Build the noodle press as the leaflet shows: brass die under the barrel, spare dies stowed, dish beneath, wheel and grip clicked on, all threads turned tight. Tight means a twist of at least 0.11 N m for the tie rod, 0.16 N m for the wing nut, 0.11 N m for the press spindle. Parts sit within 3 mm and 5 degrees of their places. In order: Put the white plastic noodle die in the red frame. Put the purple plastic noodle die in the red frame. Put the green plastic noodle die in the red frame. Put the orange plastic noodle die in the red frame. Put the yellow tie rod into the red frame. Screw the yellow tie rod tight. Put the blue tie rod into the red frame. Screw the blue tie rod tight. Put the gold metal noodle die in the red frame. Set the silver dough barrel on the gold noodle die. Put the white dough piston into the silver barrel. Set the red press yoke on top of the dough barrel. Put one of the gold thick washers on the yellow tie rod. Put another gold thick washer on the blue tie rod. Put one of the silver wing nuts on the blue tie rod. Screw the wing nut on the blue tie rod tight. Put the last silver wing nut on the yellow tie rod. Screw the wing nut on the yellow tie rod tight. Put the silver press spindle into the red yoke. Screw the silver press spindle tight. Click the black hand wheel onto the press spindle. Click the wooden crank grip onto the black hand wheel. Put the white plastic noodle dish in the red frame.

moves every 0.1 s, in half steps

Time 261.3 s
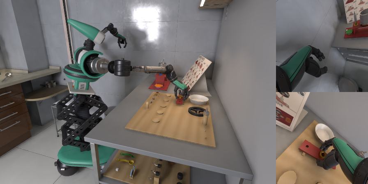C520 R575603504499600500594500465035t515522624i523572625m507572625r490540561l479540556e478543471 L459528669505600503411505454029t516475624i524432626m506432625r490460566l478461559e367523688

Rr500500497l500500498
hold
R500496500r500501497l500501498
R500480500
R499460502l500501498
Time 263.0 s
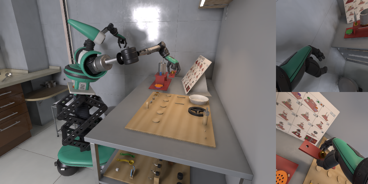C520 R567567549501600500594500467035t515522624i523572625m507572625r490542556l478542551e489527491 L459529669504600503411505454029t516475624i524432626m506432625r490460566l478461559e367523688

R481446597
R480448598502498501500
R480448598
R480448598500498500500
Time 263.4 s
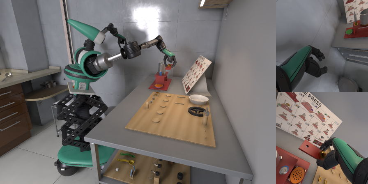C520 R564556569500600501595500467035t515522624i523572625m507572625r490542556l478542551e492521507 L459529669505600503411505454029t516475624i524432626m506432625r490460566l478461559e367523688

R481448597
R480448598501498498500
R479448597
R479450597501498498500t502519495i500490498m499488496r500501500
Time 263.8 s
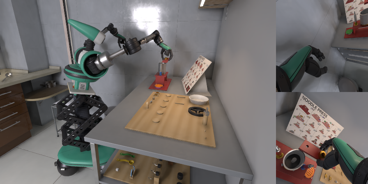C520 R560546590500600501595500468035t515522624i523572625m507572625r490542556l478542551e491516526 L459529669505600503411505454029t516475624i524432626m506432625r490460566l478461559e367523688

R480458595
R484470588
R488502561
R494528529
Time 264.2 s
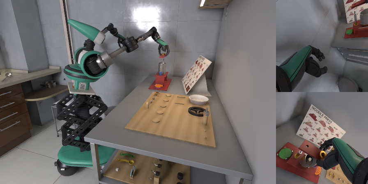C520 R556541607500600501595500469035t516522624i524572625m506572625r490543556l478542551e486516546 L459529669505600503411505454029t516475624i524432626m506432625r490460566l478461559e367523688

R499528507
R501510498501498498500
hold
hold
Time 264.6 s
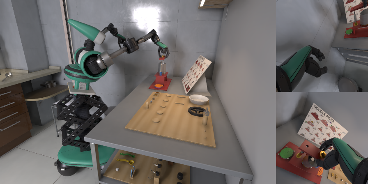C520 R557545608501600501595500470035t516522624i524572625m506572625r490543556l478542551e487517545 L459529669505600503411505454029t516475624i524432626m506432625r490460566l478461559e367523688

R497494500
hold
R498496499
R497496497
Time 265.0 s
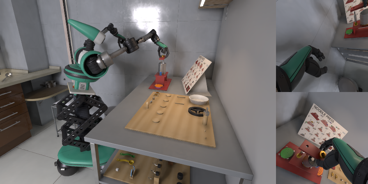C520 R556545608501600501595500470035t516522624i524572625m506572625r490543556l478542551e487517545 L459529669505600503411505454029t516475624i524432626m506432625r490460566l478461559e367523688

hold
hold
hold
R498504499497500500500
R497510497496498502500
